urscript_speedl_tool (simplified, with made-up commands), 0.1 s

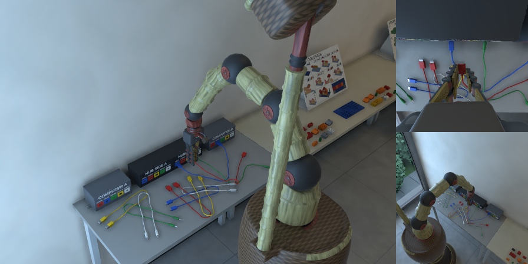R 11 1323 1516, 1 100 0, 72 0 69, 19. Base. Camera 1423, 2 61 79, 100 -3 0

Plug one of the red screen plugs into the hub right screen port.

speedl(in_tool([0.103, -0.005, 0.137, -0.07, 0.01, 0.20]), a=5)
rq_move(237)
set_base([0.000, 0.000, 0.00])
